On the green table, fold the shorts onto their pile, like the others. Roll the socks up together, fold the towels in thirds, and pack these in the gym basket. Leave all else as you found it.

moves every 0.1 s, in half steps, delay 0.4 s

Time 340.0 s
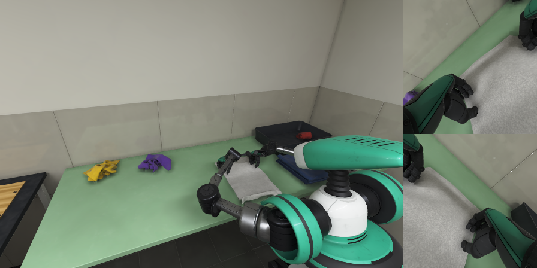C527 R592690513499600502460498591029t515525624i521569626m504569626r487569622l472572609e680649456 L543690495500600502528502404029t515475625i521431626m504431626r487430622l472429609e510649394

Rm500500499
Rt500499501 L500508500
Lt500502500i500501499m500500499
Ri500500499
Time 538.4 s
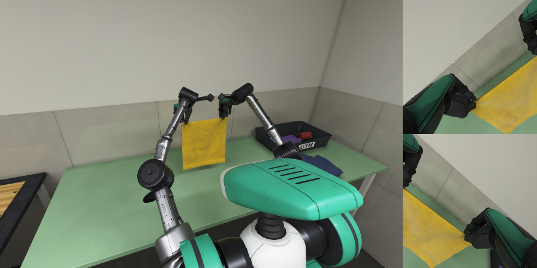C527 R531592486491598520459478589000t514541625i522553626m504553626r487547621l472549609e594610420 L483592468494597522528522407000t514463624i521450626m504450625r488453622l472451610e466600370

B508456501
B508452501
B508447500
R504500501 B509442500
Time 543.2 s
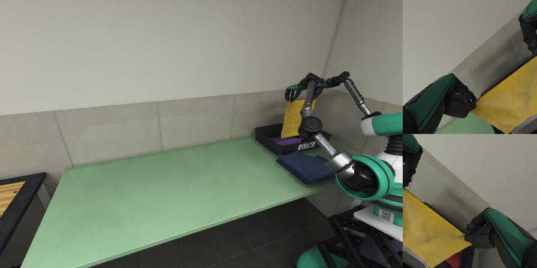C527 R704592583491598520459478589000t514541625i522553626m504553626r487547621l472549609e767610518 L655592565494597521528522407000t514463624i521449626m504450625r488453622l472451610e639600467

hold
hold
R499502508502500500500 L499502508
R495504517 L495506519502500500500
R491510531504500503500 L491510533504500503500
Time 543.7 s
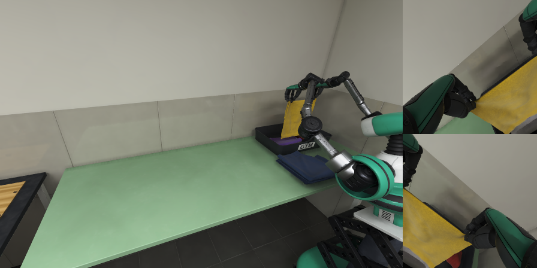C527 R704592583491598520459478589000t514541625i522553626m504553626r487547621l472549609e767610518 L655592565494597521528522407000t514463624i521449626m504450625r488453622l472451610e639600467

R490512541506502503500 L488512541506500503500
R489514545506502503500 L489514545508500501500
R487512545506500503500 L487516545508502501500
R487512545508500503500 L487516545508502503500
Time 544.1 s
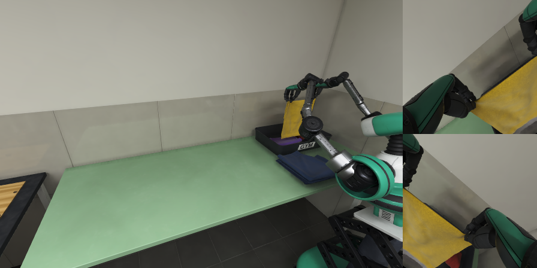C527 R703593585490597521459477588000t514541625i522553626m504553626r487547621l472549609e766610518 L655593567494597522528523407000t514463624i521449626m504450625r488453622l472451610e640600468

R487514543508502503500 L487516545508500503500
R489518543508502503500 L489518543508500503500
R490522541508500503500 L490522541508500501500
R488526539510500504500 L488526539508500503500
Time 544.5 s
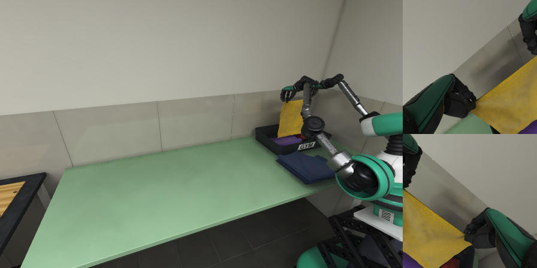C527 R700595595489596524460473588000t514541625i522553626m504553626r487547621l472549609e763610517 L652596577493596526527527408000t514462624i521449626m504450625r488453622l472451610e645601471

R487528534510500504500 L486530536510500504500
R487530532510500504500 L486534536510500504500
R487532530508500503500 L487532532510500502500
R490524523508500503500 L492524523508500501500
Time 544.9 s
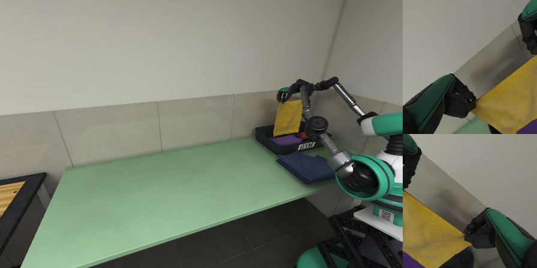C527 R698600604487595529461468586000t514541625i522553626m504553626r487547621l472549609e759610516 L650600586491595531527532409000t514462624i521449626m504450625r488453622l472451610e651602474

R496514514 L494514513
R499504506 L497504506
hold
hold
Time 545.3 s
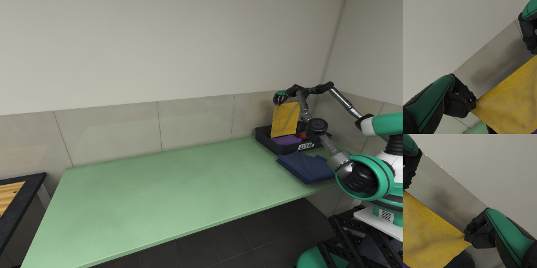C527 R695606611485593534462463585000t514541625i522553626m504553626r487547621l472549609e757614517 L647607593490593536526537411000t514462624i521449626m504450625r488453622l472451610e654606476

hold
L500500500
hold
hold
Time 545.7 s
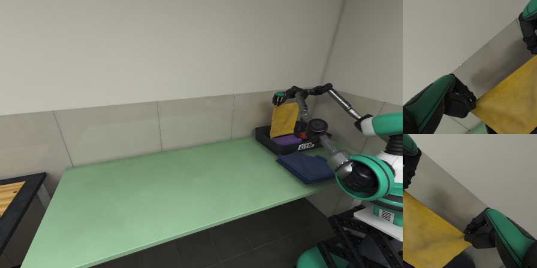C527 R695607612484592536462461584000t514541625i522553626m504553626r487547621l472549609e757615517 L647608594489592537526539411000t514462624i521449626m504450625r488453622l472451610e654607477

hold
L500498498
hold
hold
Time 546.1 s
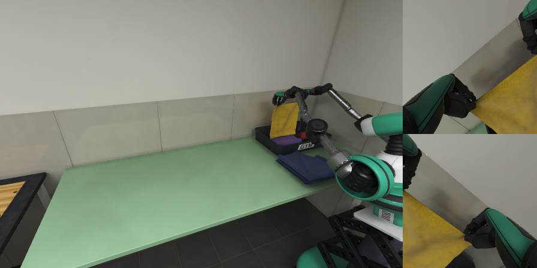C527 R695607612484592536462461584000t514541625i522553626m504553626r487547621l472549609e757615517 L646608594489592537526539412000t514462624i521449626m504450625r488453622l472451610e654607477

hold
hold
hold
hold
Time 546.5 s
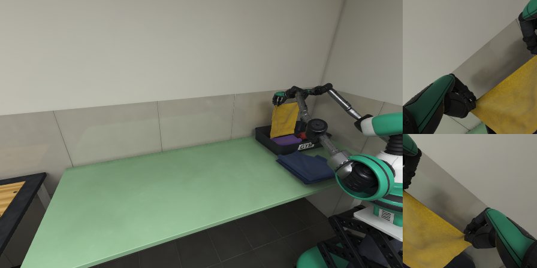C527 R695607612484592536462461584000t514541625i522553626m504553626r487547621l472549609e757615517 L647608594489592537526539412000t514462624i521449626m504450625r488453622l472451610e654607476

hold
hold
hold
hold
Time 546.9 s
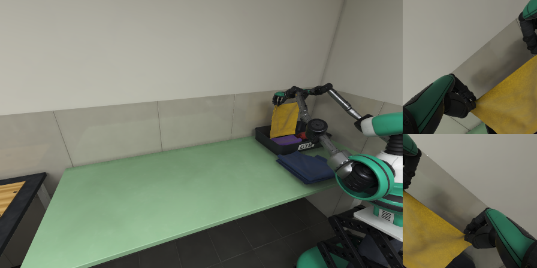C527 R695607612484592536462461584000t514541625i522553626m504553626r487547621l472549609e757615517 L647608594489592537526539411000t514462624i521449626m504450625r488453622l472451610e654607477

hold
hold
hold
hold
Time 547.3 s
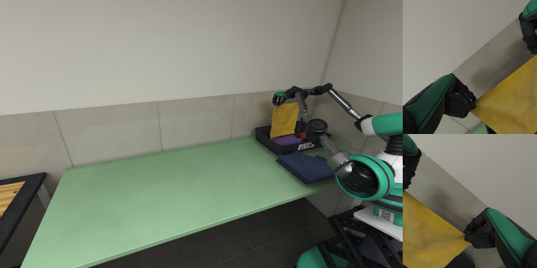C527 R695607612484592536462461584000t514541625i522553626m504553626r487547621l472549609e757615517 L646608594489592537526539412000t514462624i521449626m504450625r488453622l472451610e654607476

hold
hold
hold
hold
hold
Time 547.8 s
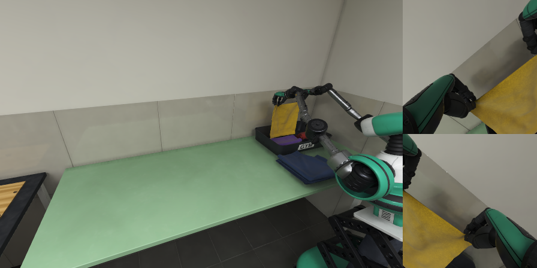C527 R695607612484592536462461584000t514541625i522553626m504553626r487547621l472549609e757615517 L646608594489592537526539412000t514462624i521449626m504450625r488453622l472451610e654607476

hold
R500500502504500503500 L498500502504500503500
R497502506507500505500 L497502508510500504500
R496504514511500506500 L494504513514500504500
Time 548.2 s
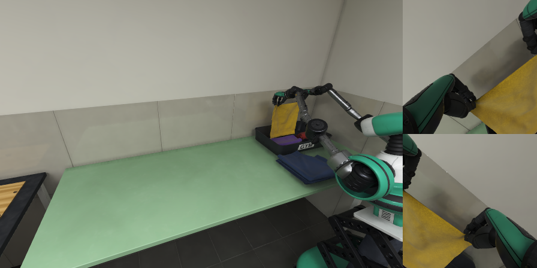C527 R695607612484592536462461584000t514541625i522553626m504553626r487547621l472549609e757615517 L646608594489592537526539412000t514462624i521449626m504450625r488453622l472451610e654607476

R493506517515500506500 L493504517516500504500m501510495
R495508517517502509500 L493506517517500505500
R496510516517500509500m501488494 L496510516517500505500
R496516512511500506500 L496516512514500504500
R497524508506500503500 L497524508i497522489e481514495
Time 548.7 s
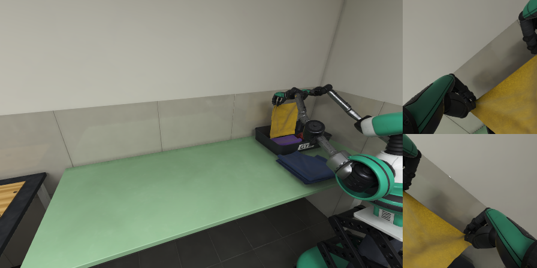C527 R694607614482590540463457582000t514541625i522553626m504553626r487547621l472549609e759618518 L646609596488590542525544414000t514462624i521449626m504450625r488453622l472451610e650609476

R498530502 L497530504
R500530498 L500530498
R506522487496500499500e521512505 L506524485496500499500
R510512475490500496500 L508512475490500498500
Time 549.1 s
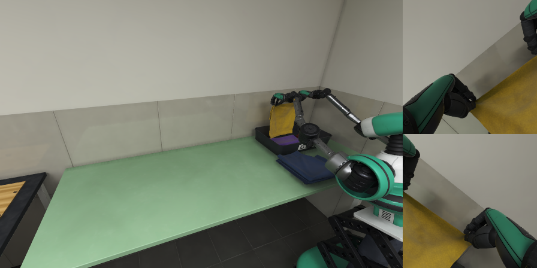C527 R693609617478584549465446577000t514541625i522553626m504553626r487547621l472549609e761623520 L645611599485584552524554419000t514462624i521449626m502450625r488453622l472451610e645614476

R513504468489500494500 L511504467488500496500
R513502466489500494500 L511500465488500496500
R513502468489500494500 L513502468486500496500
R513502470486500496500 L511502469486500496500
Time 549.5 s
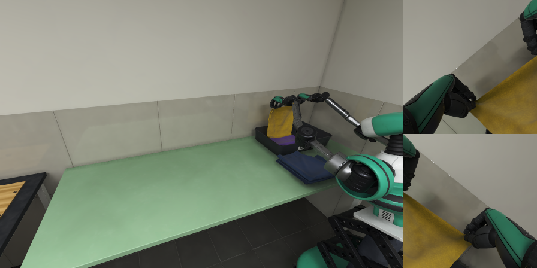C527 R693616617478584549466446577000t514541625i522553626m504553626r487547621l472549609e764628521 L645617599485584551524554419000t514462624i522450626m502450625r488453622l472451610e641617475

R513502470486500496500 L513502470488500496500
R511502467489500494500 L511502467488500496500
R511504467491500495500 L511502467488500496500
R511504467489500494500 L511502467488500498500
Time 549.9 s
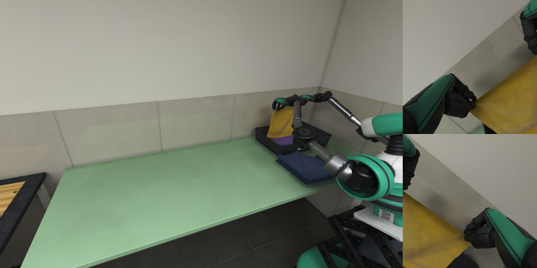C527 R695617610481589542464454581000t514541625i522553626m504553626r487547621l472549609e768628521 L647618592487589544525546415000t514462624i522450626m502450625r488453622l472451610e637616473

R513504470489500494500 L513504468488500498500e489492492
R513502470489500494500 L513506468488500496500e487492490
R513508470490500496500 L511508469488500496500
R511514471490500496500 L508514473490500496500
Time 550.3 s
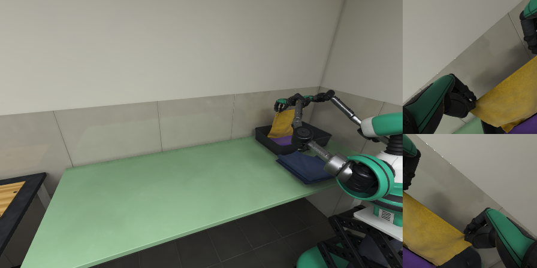C527 R698618604484592535463461584000t514541625i522553626m504553626r487547621l472549609e770629521 L649619586489592537526539412000t514462624i522450626m502450625r488453622l472451610e635616471

R508524477490500496500 L508522477490500496500
R507526483492500497500 L507528483492500499500
R506530487494500497500 L506530485492500499500
R506530485494500497500 L504530484494500499500
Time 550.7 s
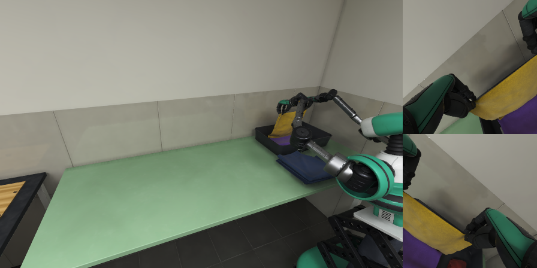C527 R700619597487595529462469587000t514541625i522553626m504553626r487547621l472549609e773629522 L652620579491595530527532409000t514462624i522450626m502450625r488453622l472451610e632615469

R506530485492500497500 L504530484494500497500
R506528485494500497500 L504530484494502497500
R506528485494500497500 L506530487492500499500
R506532487494500497500 L506530487492500499500
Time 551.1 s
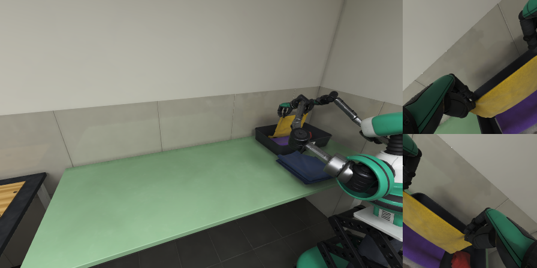C527 R702624593489597524461474588000t514542625i522553626m504553626r487547621l472549609e775632522 L653626575492597525527526407000t514462624i522450626m502450625r488453622l472451610e630617468

R506530487494500497500 L506530487494500499500
R504532486494500497500 L504530486494500497500
R504530486494500497500 L504532486494500499500
R504532486492500497500e512508498 L504530486494500499500e491506495
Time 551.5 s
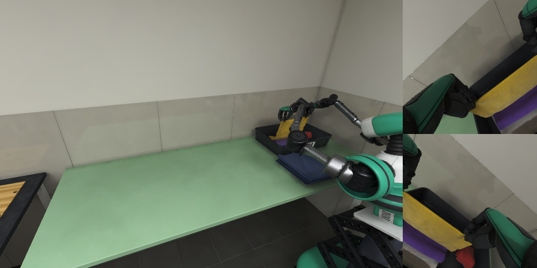C527 R703631590491598520461478589000t514542625i522553626m504553626r487547621l472549609e778636521 L654632572494598521527522406000t514462624i522450626m502450625r488453622l472451610e627620468

R506530487 L504532486494500499500
R506530487494500497500 L504530486494500497500
R506532489494500497500 L504532486492500497500
R504530488492500497500 L504530488
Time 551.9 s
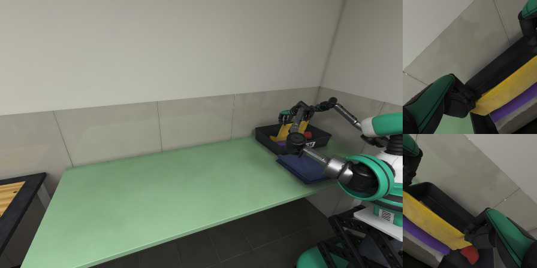C527 R704637587493598516460482590000t514542625i522553626m504553626r487547621l472549609e779639521 L656639569495598517528518406000t514462624i522450626m502450625r488453622l472451610e626623467

R504522490 L503522492496500499500
R503512492 L501514494496500499500
hold
hold
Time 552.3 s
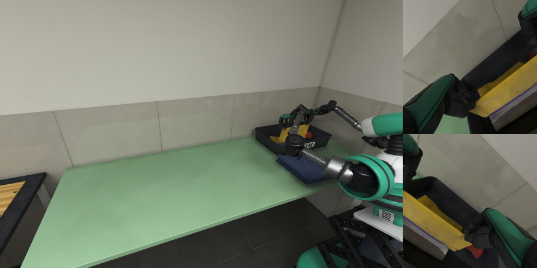C527 R705644585494599512460487591000t514542625i522553626m504553626r487547621l472549609e782641521 L657645567496599513528513405000t514462624i522450626m502450625r488453622l472451610e624625466

R500500500
hold
hold
hold
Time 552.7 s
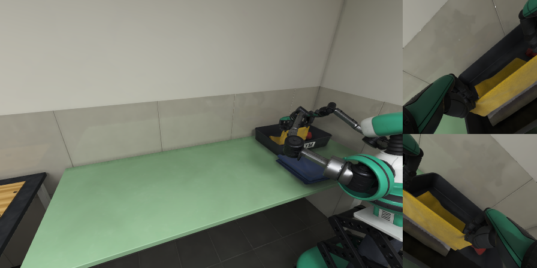C527 R705647583495599510460489591000t514542625i522553626m504553626r487547621l472549609e783643520 L657649565497599510528511405000t514462624i522450626m502450625r488453622l472451610e624627466

hold
L500498498
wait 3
R499502506 L497502506
R496506514498498500500 L494506513
R492512523 L490512523500502500500
R489516529500498498500 L488516526
R489520529 L488520528
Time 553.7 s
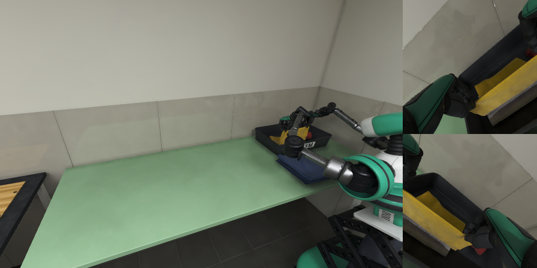C527 R705647583495599510460489591000t514542625i522553626m504553626r487547621l472549609e783643520 L657649565497599510528511405000t514462624i522450626m502450625r488453622l472451610e624626466

R490522527 L490522527
R490526527 L490524527
R492526527 L490526525500500500500
R490526527 L490526525
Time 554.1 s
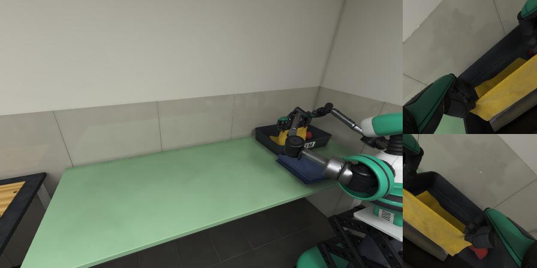C527 R704650588496599509459490590000t514542625i522553626m504553626r487547621l472549609e780643521 L655651570497599510527511404000t514462624i522450626m502450625r488453622l472451610e625627467

R490526525 L490524525
R492526525 L490524527
R492524525 L490524527
R492524527 L490526525
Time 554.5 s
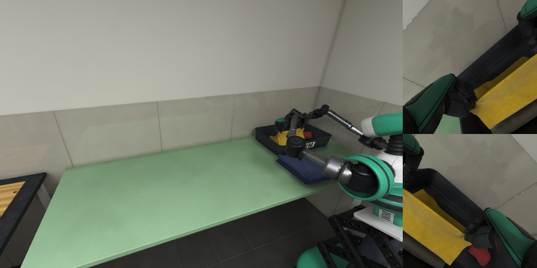C527 R702655594496600509459490590000t514542625i522553626m504553626r487547621l472549609e777644521 L653657576497599510527510404000t514462624i522450626m502450625r488453622l472451610e629629470

R490526527 L490526525
R490528525 L490526523
R490528523 L490526523
R492528523 L491526521
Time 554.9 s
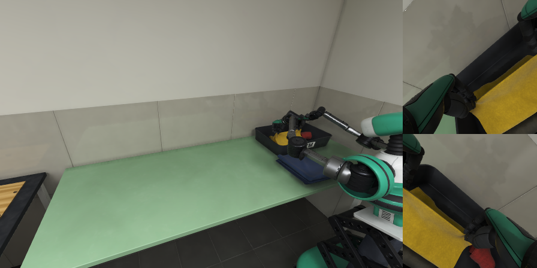C527 R700661599496600509459490591000t514542625i522553626m504553626r487547621l472549609e773644521 L651662581497599510527510404000t514462624i522450626m502450625r488453622l472451610e633631472

R492528523 L493526521
R492528523 L490526523
R490528523 L490528523
R492528523 L492526523
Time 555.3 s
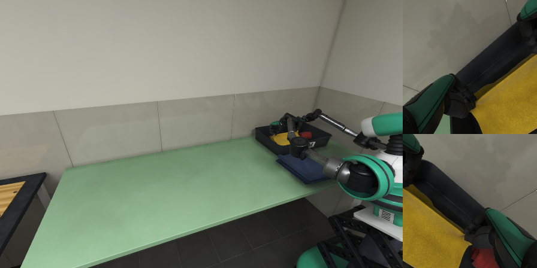C527 R698667604496600509459490591000t514542625i522553626m504553626r487547621l472549609e768644520 L649667586497599510527510404000t514462624i522450626m502450625r488453622l472451610e637633475

R493526521 L492524523
R496520516 L493518517
R496512510 L496512510
hold
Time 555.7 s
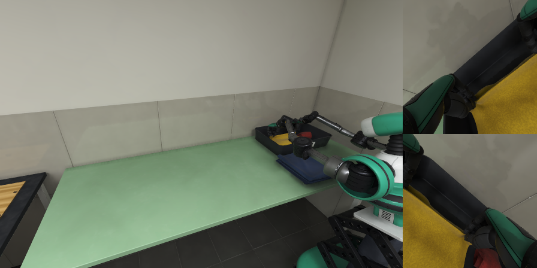C527 R696673609496600509459490590000t514542625i522553626m504553626r487547621l472549609e763644520 L648673591497599510527510404000t514462624i522450626m502450625r488453622l472451610e643634478

hold
R500498500
hold
hold
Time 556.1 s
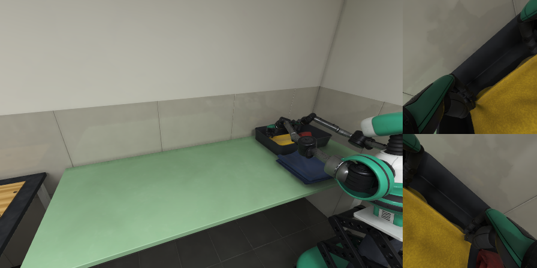C527 R695677612496599509459490590000t514542625i522553626m504553626r487547621l472549609e758643519 L647677594497599510527510404000t514462624i522450626m502450625r488453622l472451610e651634480

hold
Lt506464481
Rt505530484i498483492m501492495r500503501l499503500 Lt505470486i497516493m502506497r499496501l500497500
R500500500t503509494i499500498m500504498r500508501l498513501 L498500500t503490495i499498499m501494499r499489501l498489501
Rt502487499i501514500m500511499r499519501l499519500 Lt501510500i499485500m501487500r499481500l499483501
Rt502482501i502516500m501513500r500515500l501519500 Lt501516500i499483500m501482500r500485500l501485500
Rt501479501i501515499m501514501r501508499l503508499 Lt501519502i498482499m501485501r501492499l501491499
R500498500t500490501i500506500m500508501r501507499l501505499 L502498500t500509501i499492500m500492501r501493500l501493499
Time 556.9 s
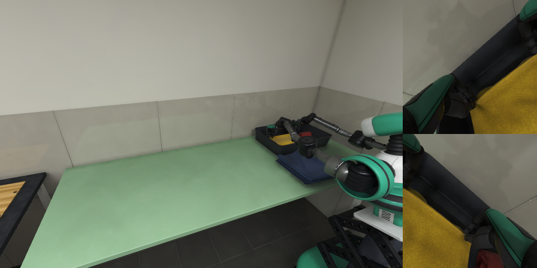C527 R695676612496599510459490590000t513542625i520553626m504553626r487548621l472550609e758643519 L647677594497599510527511404000t514462624i522450626m503450625r488452622l472450609e652634480

Rt500498500i500501500m500503500 Lt500502500i500498500m500498500
hold
Ri500499500 Lt500499500
hold
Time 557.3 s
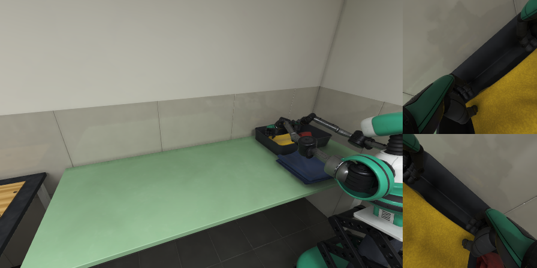C527 R695677612496599510459490591028t515526624i521569626m504567625r487565622l472570610e758643519 L646677594497599510527511404028t515475624i521432626m504432625r487434622l472432610e652634480

R500498500 L500498500
hold
R500494500 L500494500
R500492500 L500492500
R500490500 L500490500
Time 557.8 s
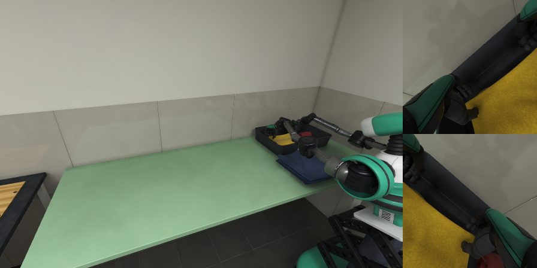C527 R695677612496599510459490591032t515523624i521570626m504570625r488570621l472573609e757643519 L646677594497599510527511404032t515477624i521430626m504430625r488429622l472428609e652634481

R500490500 L500488500
R500484498 L500484500
R500478498 L500478498
R500468498 L501470494
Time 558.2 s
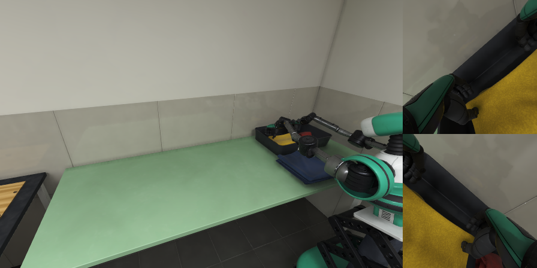C527 R695676613496599510459490591032t515523624i521570626m504570625r488570621l472573609e757642519 L646676594497599510527511404032t515477625i521430626m504430625r488429622l472428609e653634481

R501460496 L501460492
R501454492 L502454490
R502454486500502500500 L502454486
R505456483502502502500 L501456482502498500500e458484485
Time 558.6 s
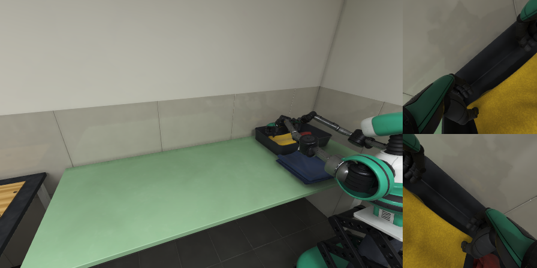C527 R695672612496599509459490591032t515524624i521570626m504570625r488570621l472573609e757641519 L646672594497599510527511404032t515477625i521430626m504430625r488429622l472428609e653632481

R505458479e532498505 L500460476
R508462475502500500500e536498506 L498460471504500501500
R506460473504500501500 L500460472
R505470479 L499468478502500500500
